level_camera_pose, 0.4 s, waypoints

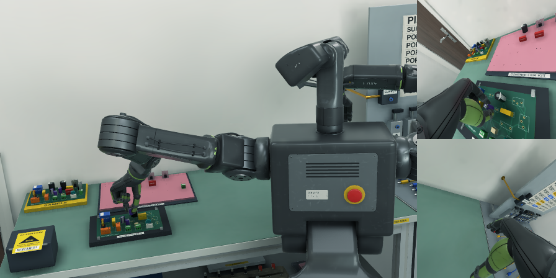R 373 506 1625, 0 100 0, 40 0 92, 96, tips 15 -12 123, 21 106 124, 4 106 125, -13 107 122, -28 104 102. L -291 680 1484, -1 100 -1, 84 1 -54, 1, tips 15 -34 124, 16 -58 126, 6 -44 69, -10 -41 61, -21 -40 55. Base. Camera 1559, -2 30 95, 100 7 0
R593626656500600500540500592096t500500500i500500500m500500500r500500500l500500500 L427670621499600499584501446001t500500500i500500500m500500500r500500500l500500500 B500500500

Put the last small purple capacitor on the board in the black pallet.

L427674621499600499584501445000t501495499i500505499
